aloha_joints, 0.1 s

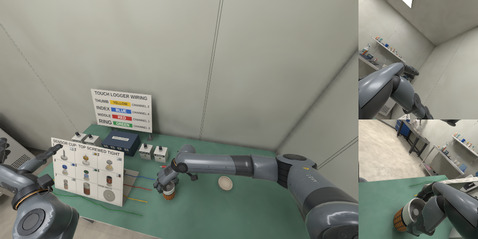R joints 44 43 -73 107 79 -49 -43, 415 9 106, 0 0 -100, -23 97 0, 58, tips 17 7 124, 27 81 125, 6 82 124, -14 43 56. L joints -34 15 -1 137 -78 -43 154, 429 387 469, 99 12 -3, 10 -92 -38, 96, tips 17 13 122, 29 -106 123, 6 -107 125, -18 -107 121. Torso joints 793. Base. Camera 135 -11 777, 75 -10 -65, -13 -99 0
[-0.594, 0.257, -0.014, 2.398, -1.365, -0.752, 2.684, 1.00, 0.017, 0.013, 0.122, 0.029, -0.106, 0.123, 0.006, -0.107, 0.125, -0.018, -0.107, 0.121, 0.764, 0.752, -1.276, 1.861, 1.375, -0.850, -0.742, 0.60, 0.017, 0.007, 0.124, 0.027, 0.081, 0.125, 0.006, 0.082, 0.124, -0.014, 0.043, 0.056, 0.793, 0.000, 0.000, 0.000]

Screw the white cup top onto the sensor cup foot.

[-0.593, 0.257, -0.014, 2.397, -1.364, -0.752, 2.684, 1.00, 0.017, 0.013, 0.122, 0.029, -0.106, 0.124, 0.006, -0.107, 0.125, -0.018, -0.107, 0.121, 0.764, 0.750, -1.276, 1.859, 1.375, -0.850, -0.743, 0.45, 0.019, 0.028, 0.122, 0.026, 0.070, 0.124, 0.006, 0.071, 0.123, -0.013, 0.043, 0.056, 0.793, 0.000, 0.000, 0.000]
